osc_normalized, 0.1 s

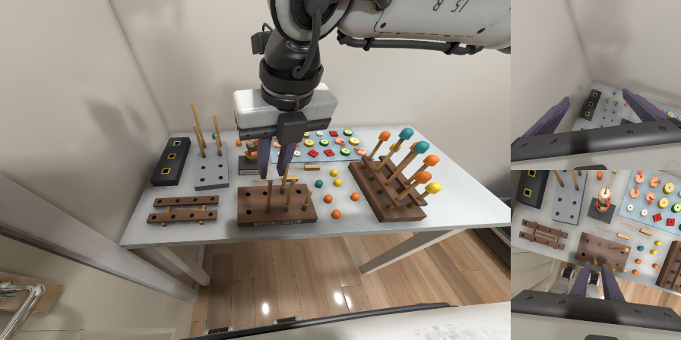R 380 -70 202, 14 1 -99, 10 -99 0, 27. L 611 155 483, 52 24 -82, 42 -91 0, 128. Camera 149 -9 459, 67 -8 -74, -11 -99 0

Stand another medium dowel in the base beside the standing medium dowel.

[0.000, 0.000, 0.000, 0.000, 0.000, 0.000, 1.00, 0.000, 0.000, 0.000, 0.000, 0.000, 0.000, -1.00]
